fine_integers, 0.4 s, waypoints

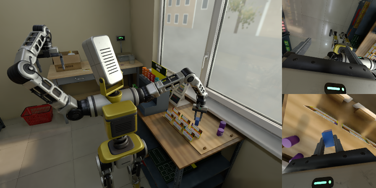R -30 -660 104, -15 16 -98, 74 67 0, 29. L 272 298 584, 0 0 -100, 0 -100 0, 110. Base. Camera -731 173 874, 80 -37 -48, -42 -91 0
-2990,-66027,10395,-11844,-26834,-1295,2891,27158,29793,58419,-31406,-3,-1,11000,0,0,0

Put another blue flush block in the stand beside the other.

-80,-63398,18949,-3107,-28988,-297,1792,27185,29886,58354,-31416,-3,-4,11000,63,0,1
